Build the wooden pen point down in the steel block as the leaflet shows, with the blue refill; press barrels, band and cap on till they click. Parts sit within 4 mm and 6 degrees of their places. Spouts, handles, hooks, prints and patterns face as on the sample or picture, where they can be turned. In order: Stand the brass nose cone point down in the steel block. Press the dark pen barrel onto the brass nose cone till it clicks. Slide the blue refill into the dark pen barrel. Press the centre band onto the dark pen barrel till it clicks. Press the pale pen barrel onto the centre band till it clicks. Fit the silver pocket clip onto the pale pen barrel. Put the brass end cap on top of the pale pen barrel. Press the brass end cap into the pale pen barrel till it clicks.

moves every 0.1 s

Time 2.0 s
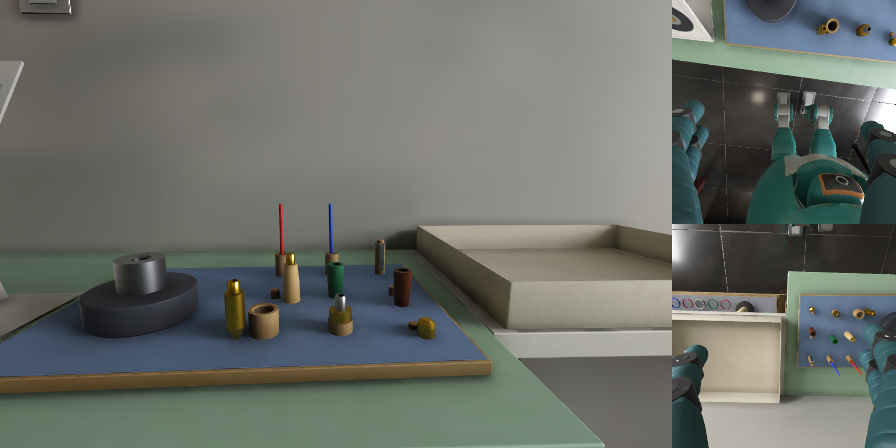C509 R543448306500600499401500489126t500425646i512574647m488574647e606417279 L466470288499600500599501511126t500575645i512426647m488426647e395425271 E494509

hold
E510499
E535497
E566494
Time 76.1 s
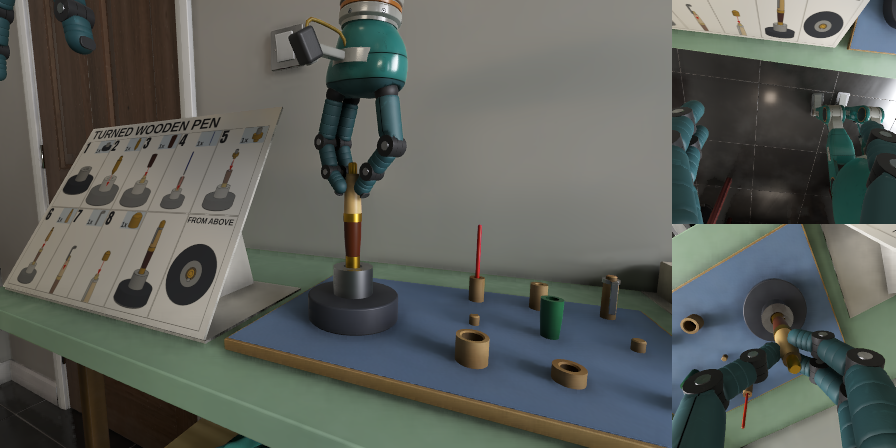C506 R507497336493599510434487574004t500490644i512511646m488510646e564431278 L435468323499600500593501463126t500575645i512426647m488426647e380444286 E522507

R500501500t500498500i500502500m500502500
Rt500497500i500503500m500502500
Rt500496500i500504500m500503500
R500500500t500488501i500512501m500512500
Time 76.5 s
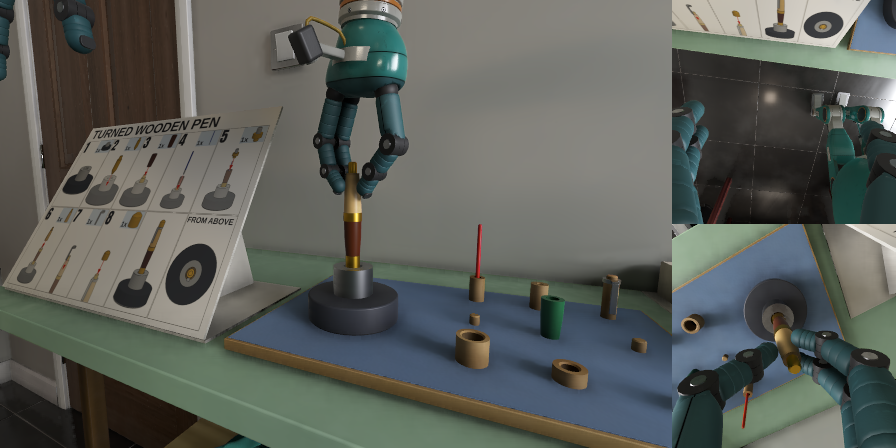C506 R507497336493599510434488574012t500485644i512515645m488514646e564431278 L435468323499600500593500463126t500575645i512426647m488426647e380444286 E522507

R500491500i500514501m500514500e498494497
R500480500i500513501m500513500e496489495
R500473500i500503500m500504500
R502475499m500499500
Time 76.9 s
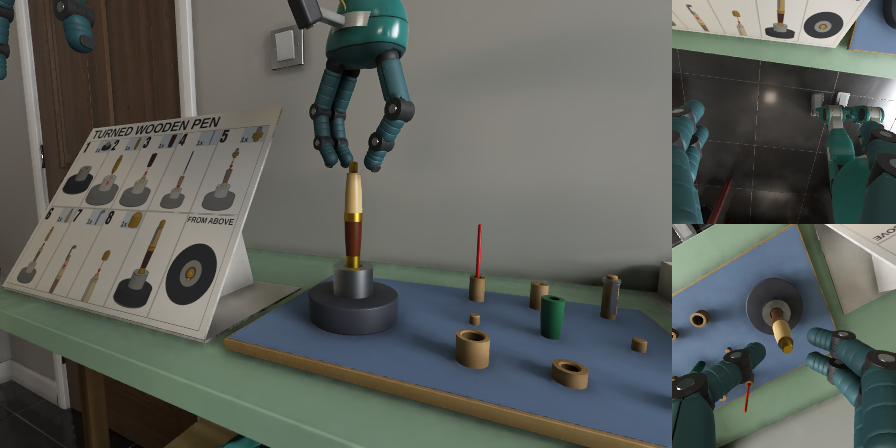C506 R507489336493599510434488574034t500476645i512527647m488526646e563428277 L435468323499600500593500463126t500575645i512426647m488426647e380444286 E522507

R512483500i500497500
R524493500499499500500
R538502500
R548509500499498499500e535501493
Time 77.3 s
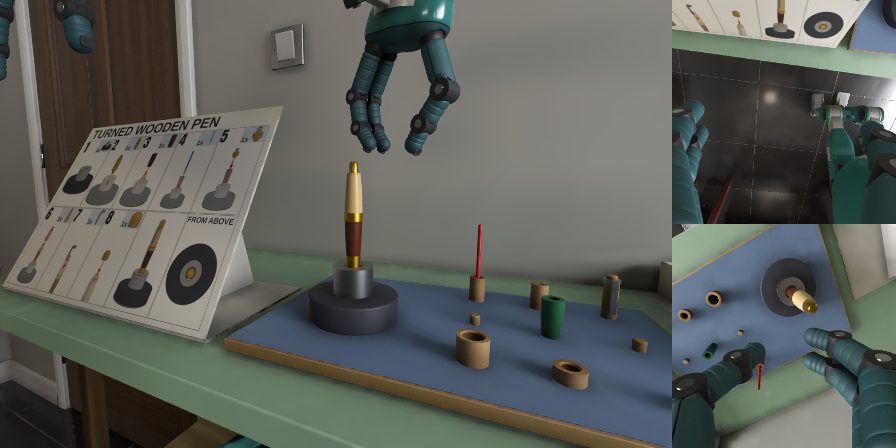C506 R520487336493599509433489574032t500476645i512524646m488524646e571427275 L435468323499600500593500463126t500575645i512426647m488426647e380444286 E522507

R552513499498498499500e535502491
R551515499498498499500
R550516500499498499500
R551517500499498499500
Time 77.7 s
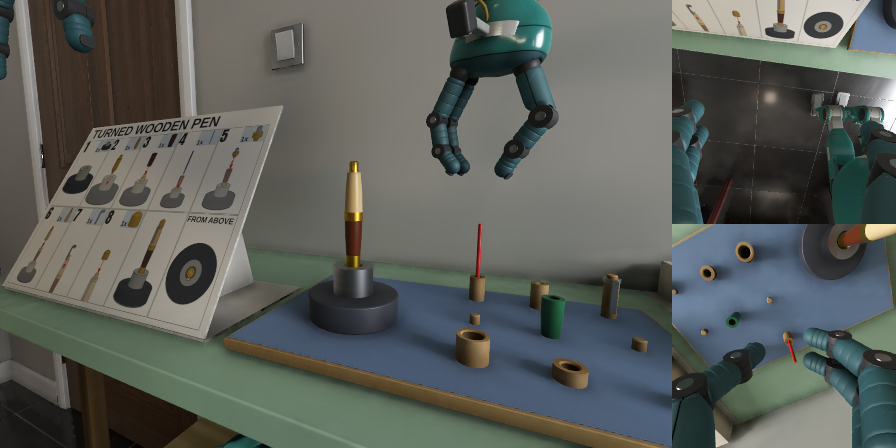C506 R542493336494600507431491571032t500475645i512524646m488524646e586429271 L435468323499600500593500463126t500575645i512426647m488426647e380444286 E522507

R551519499498498499500e529510490
R550521499498498499500e526510490
R547522499499498499500e524512491
R547524500499498499500e522514492
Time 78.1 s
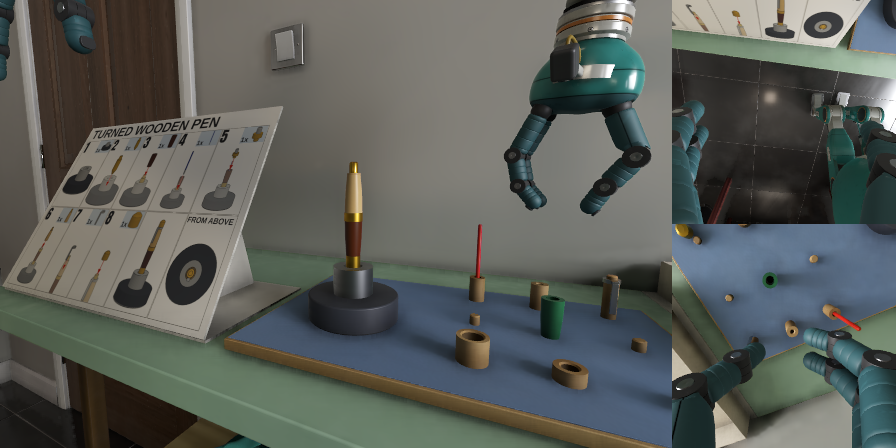C506 R561501335494600505429493570032t500475645i512524646m488524646e598435267 L435468323499600500593500463126t500575645i512426647m488426647e380444286 E522507

R544527500499498499500e520515492
R539529500499499499500
R526527499499499499500
R514522500
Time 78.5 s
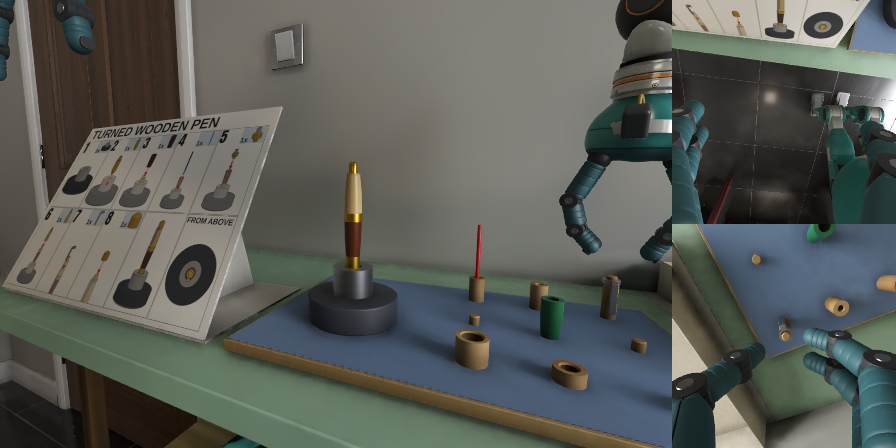C506 R578515335495600503427495568032t500475645i512524646m488524646e606442264 L435469323499600500593500463126t500575645i512426647m488426647e380444286 E522507

R504512500
R501504500
hold
hold
R498506501t500503500i500496500m500496500
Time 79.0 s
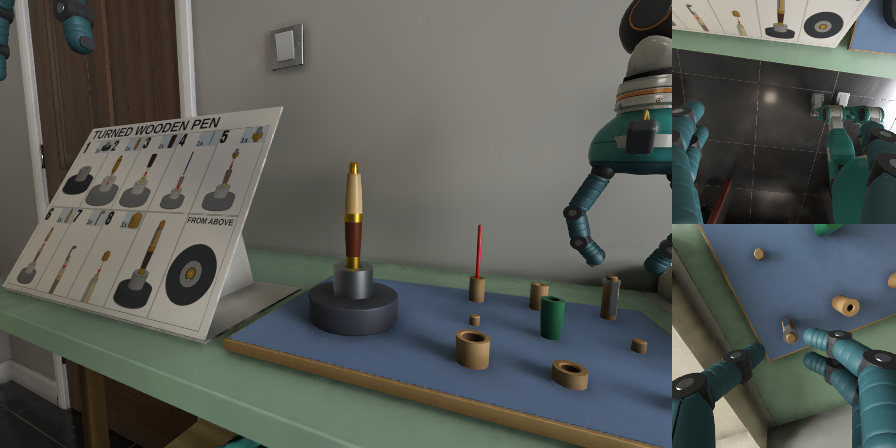C506 R579517335495600503427495568032t500475645i512524646m488524646e606443264 L435469323499600500593500463126t500575645i512426647m488426647e380444286 E522507

R496512501t500504500i500495500
R496514500m500496500
R498513500t500504500i500495500m500496500
R500507500t500504500i500495500m500496500
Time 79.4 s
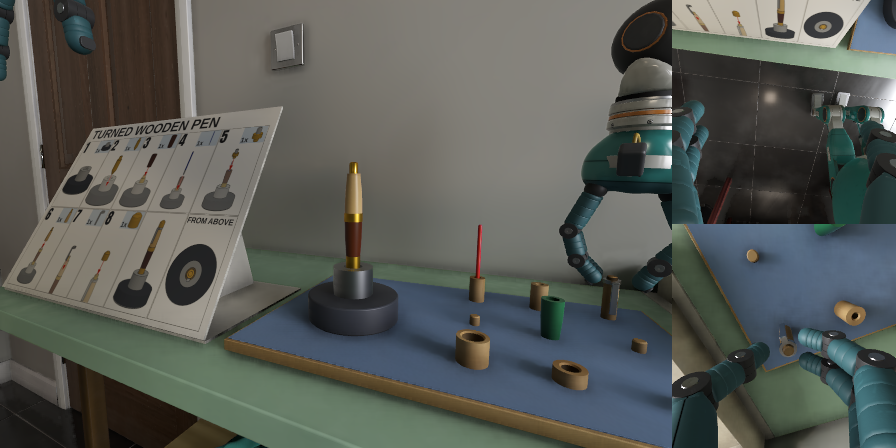C506 R578522335495600503427495568023t500480645i512519646m488520646e606446266 L435469323499600500593500463126t500575645i512426647m488426647e380444286 E522507

R500502500t500504500i500495500m500496500
Rt500504500i500495500m500496500
Rt500504500i500495500m500496500
Rt500504500i500495500m500496500
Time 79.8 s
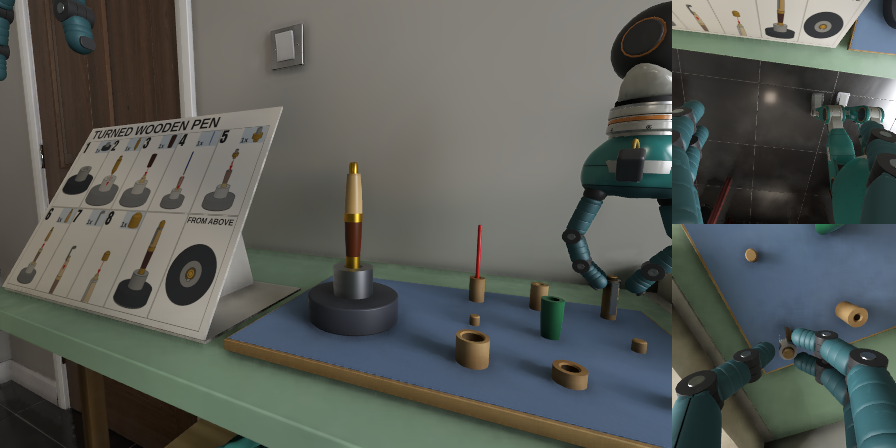C506 R578523335495600503427495568013t500484645i512514647m488515646e606446266 L435469323499600500593500463126t500575645i512426647m488426647e380444286 E522507

Rt500504500i500495500m500496500
Rt500504500i500495500m500496500
Rt500504500i500495500m500500501
Rt500499500i500494500m500501500
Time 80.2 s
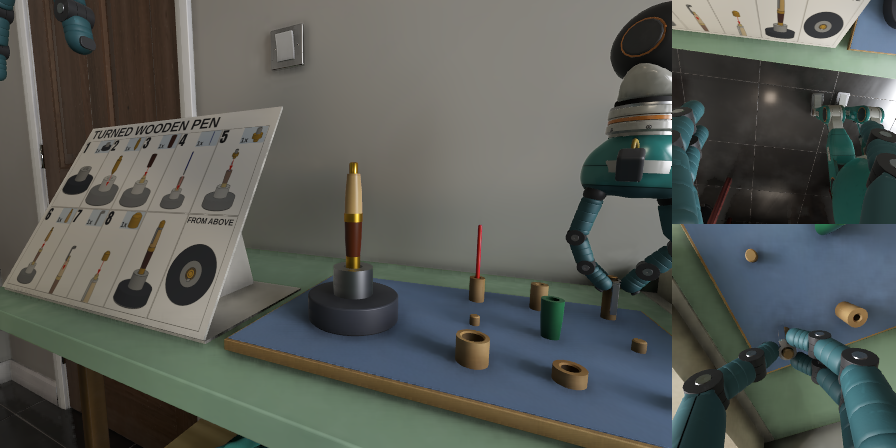C506 R578523335495600503427495568007t500488646i512510647m488513647e606446266 L435469323499600500593500463126t500575645i512426647m488426647e380444286 E522507

Rt500501499i500498499m500498499
R501499500t500505498i500496498m500494498
R501491500t500505499i500498498m500495499e499493498
R500480500t500504499i500497498m500496499e498488497
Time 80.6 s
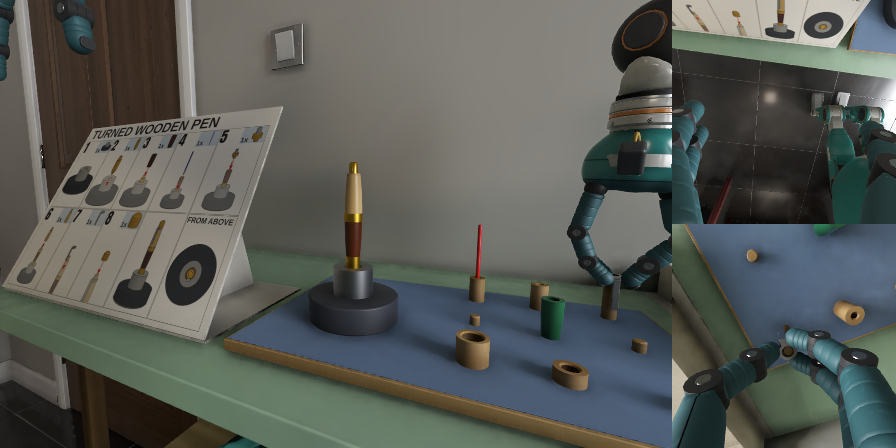C506 R578520335495600503427495568006t500488645i512510647m488512647e606445265 L435469323499600500593500463126t500575645i512426647m488426647e380444286 E522507

R498473500i500495498e497486497
R494471500t500504498i500496498
R482468500
R469468500t500505498
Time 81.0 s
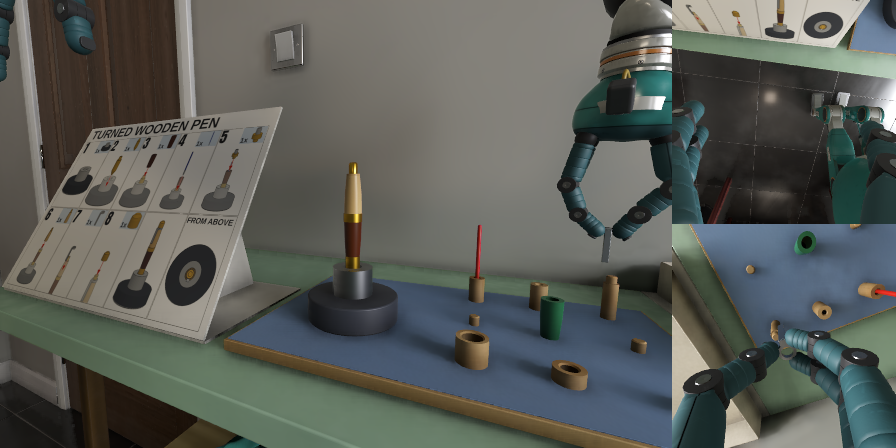C506 R572507335495600503427494568005t500488645i512509647m488512647e604439265 L435469323499600500593501463126t500575645i512426647m488426647e380444286 E522507

R461471500
R456472501m500496498e475483509
R455475501e473484509
R455477500e473487509
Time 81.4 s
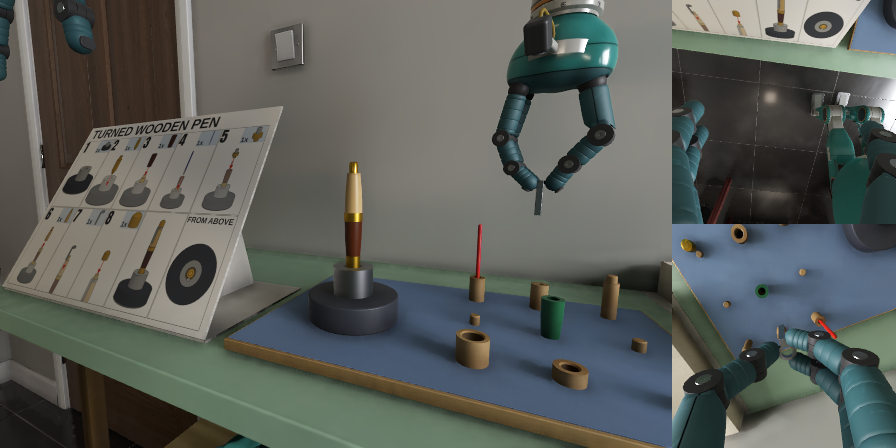C506 R553495335496600503427495568005t500488645i512509647m488511646e594432268 L435468323499600500593501463126t500575645i512426647m488426647e380444286 E522507

R454478500i500496499e471489509
R453479501t500505498e468490510
R453481501e467492509
R452481501i500495498e465492507
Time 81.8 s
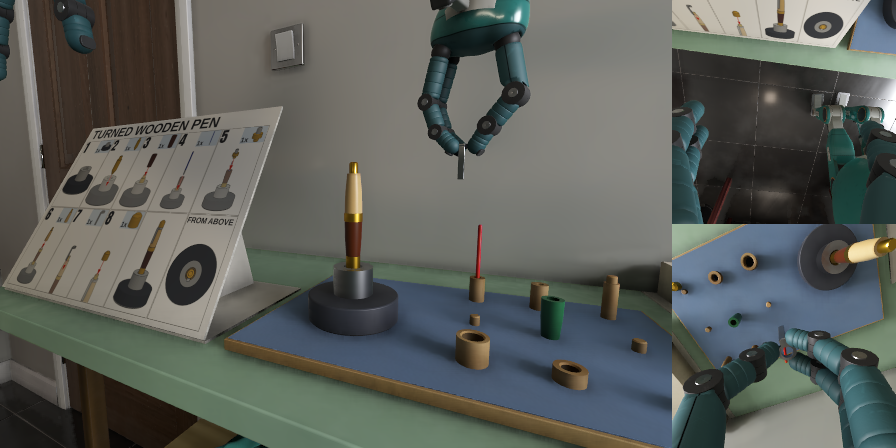C506 R535487336496600503427495568005t500488645i512509647m488511646e580428272 L435468323499600500593501463126t500575645i512426647m488426647e380444286 E522507

R451483500t500506498
R451484500
R456489500501500500500
R461494501
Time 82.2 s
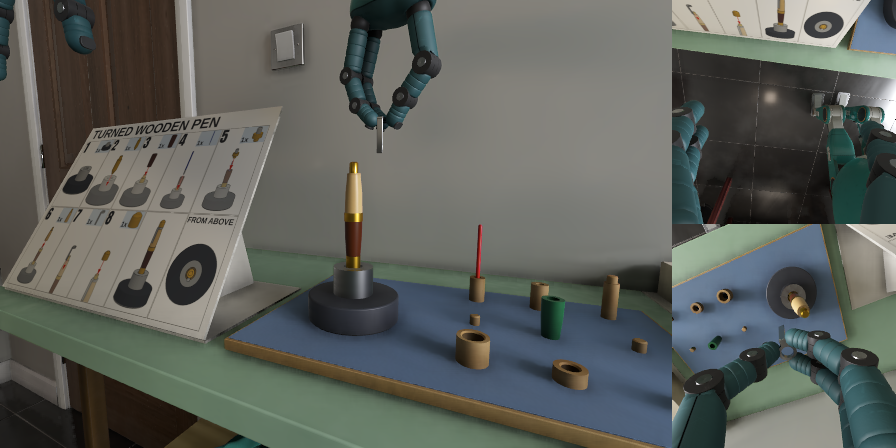C506 R512480336496600503427495568005t500488645i512509647m488512646e563426276 L435468323499600500593501463126t500575645i512426647m488426647e380444286 E522507

R474501501
R486507500e490502501
R495506500e496500500
R499502500e499499500
